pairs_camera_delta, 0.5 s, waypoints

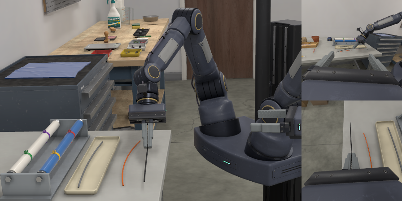R -9 129 1495, 1 92 -39, -100 4 6, 2. L 286 53 1324, -93 1 37, 35 -26 90, 110. Camera 1458, -5 -96 -28

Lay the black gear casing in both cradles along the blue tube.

R: position x=-78 y=-69 z=-3 rotation rx=+0.2 ry=+1.2 rz=+0.4 grip=-2 | L: position x=+0 y=+0 z=+0 rotation rx=-0.1 ry=+0.0 rz=+0.0
